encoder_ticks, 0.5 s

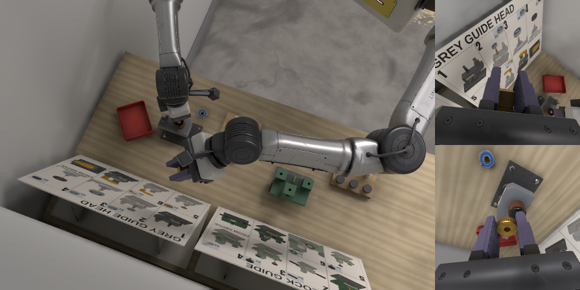R joints 77 27 -86 78 -101 85 -100, 607 -146 129, 0 0 -100, 49 87 0, 26. L joints 80 19 -71 73 -126 49 27, 750 26 322, 72 -42 -56, -51 -86 0, 22. Torso joints 485. Camera 859 267 1237, -22 -23 -95, -71 71 0
2920,2359,1067,2938,896,3019,914,26,2959,2263,1235,2875,613,2609,2355,22,485

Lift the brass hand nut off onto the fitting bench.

2852,2490,1062,3099,848,2977,1163,0,2959,2263,1235,2875,613,2609,2355,0,485
